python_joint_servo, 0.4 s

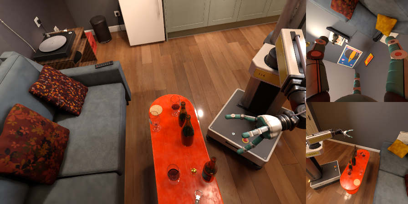R joints -23 8 8 -82 -63 -3, 657 20 498, 76 -64 -12, 64 77 0, 142, tips 0 -82 147, 71 41 147, -71 41 147. Torso joints 541. Camera 1068 56 1150, -41 -48 -77, -65 75 -13
arm.servo_j([-0.399, 0.008, 0.008, -1.436, -1.100, -0.060])
arm.gripper.move(0.142)
arm.move_thumb(0.000, -0.082, 0.147)
arm.move_index(0.071, 0.041, 0.147)
arm.move_middle(-0.071, 0.041, 0.147)
torso.move(0.541)

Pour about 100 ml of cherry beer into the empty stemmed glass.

arm.servo_j([-0.401, 0.008, 0.008, -1.454, -1.100, -0.052])
torso.move(0.493)
